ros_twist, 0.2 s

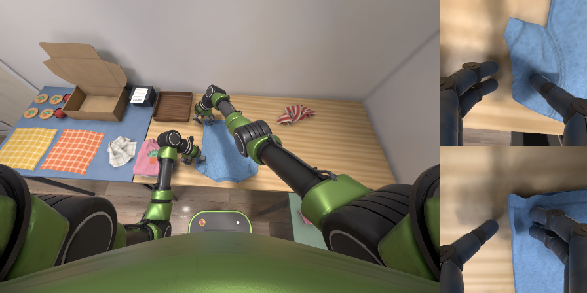R 664 91 23, 0 0 -100, -1 -100 0, 34, tips 0 -26 145, 12 25 146, -12 25 146. L 418 134 22, 0 0 -100, -4 -100 0, 34, tips 0 26 146, 12 -25 146, -12 -25 147. Base. Head 0 63. Camera 97 1 829, 45 0 -89, 0 -100 0

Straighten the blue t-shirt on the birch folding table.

right_twist: {linear: {x: 0.003, y: 0.004, z: -0.011}, angular: {x: 0.00, y: 0.00, z: 0.00}}
right_gripper: {position: 0.034}
right_thumb: {thumb_x: 0.000, thumb_y: 0.000, thumb_z: 0.000}
right_index: {index_x: 0.000, index_y: 0.000, index_z: 0.000}
right_middle: {middle_x: 0.000, middle_y: 0.000, middle_z: 0.000}
left_twist: {linear: {x: -0.001, y: 0.003, z: -0.006}, angular: {x: 0.00, y: 0.00, z: 0.00}}
left_gripper: {position: 0.035}
left_thumb: {thumb_x: 0.000, thumb_y: 0.000, thumb_z: 0.000}
left_index: {index_x: 0.000, index_y: 0.000, index_z: 0.000}
left_middle: {middle_x: 0.000, middle_y: 0.000, middle_z: 0.000}
cmd_vel: {linear: {x: 0.000, y: 0.000}, angular: {z: 0.00}}
head: {pan: 0.00, tilt: 0.00}
